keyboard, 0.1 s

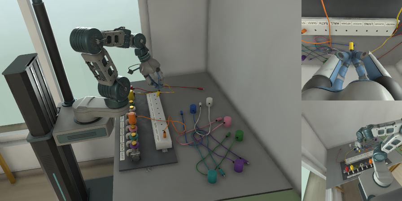R -18 583 1114, 32 95 4, 58 -23 78, 0, tips 0 -8 160, 11 0 160, 0 11 159, -12 0 160. Base. Camera 782, -5 52 85, 100 10 0

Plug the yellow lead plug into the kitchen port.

> a5 f4 s6 l2
